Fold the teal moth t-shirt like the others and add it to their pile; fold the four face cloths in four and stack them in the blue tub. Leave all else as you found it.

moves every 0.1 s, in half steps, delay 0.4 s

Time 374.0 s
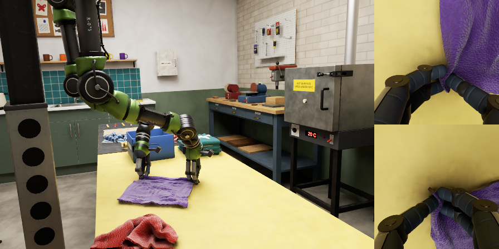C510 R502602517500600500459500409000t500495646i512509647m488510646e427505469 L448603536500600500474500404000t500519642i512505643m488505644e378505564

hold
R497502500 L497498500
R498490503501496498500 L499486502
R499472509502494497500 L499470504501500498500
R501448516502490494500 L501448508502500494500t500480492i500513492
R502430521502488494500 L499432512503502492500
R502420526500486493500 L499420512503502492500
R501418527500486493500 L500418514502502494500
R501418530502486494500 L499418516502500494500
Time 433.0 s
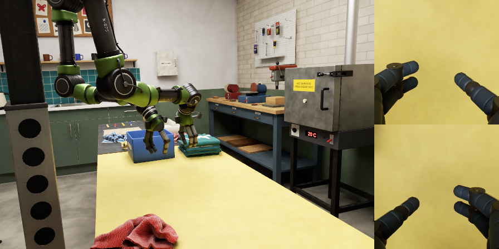C510 R497575558509599505550499414044t500469645i512530647m488530646e440504481 L466575530509599505579496439047t500532645i512469646m488468646e367505567

B498498499
B494493497
B487485493
B479477489
B472471486
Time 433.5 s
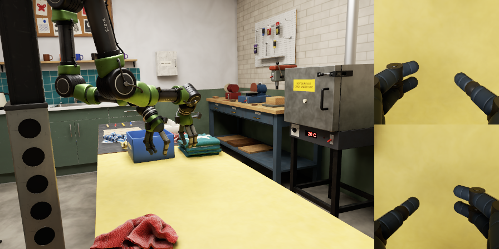C510 R497575559509599505550499414044t500469645i512530647m488530646e440504481 L466575530509599505579496439047t500532645i512469646m488468646e367505567

B466465483
B461460480
B457455478
B454453477
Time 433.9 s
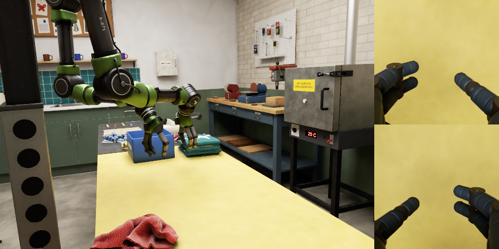C510 R496575548509599504548499412044t500469645i512530647m488530646e436504467 L465575519509599504577495437047t500532645i512469646m488468646e366505556

B453451476
B452451476
B453451476
B454452477
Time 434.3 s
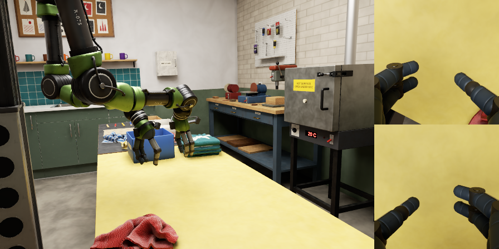C510 R492575516510599504543499410044t500469645i512530647m488530646e427504439 L459575490510599504573495432047t500532645i512469646m488468646e363505532

B457455478
B460459480
B466465482
B472470485
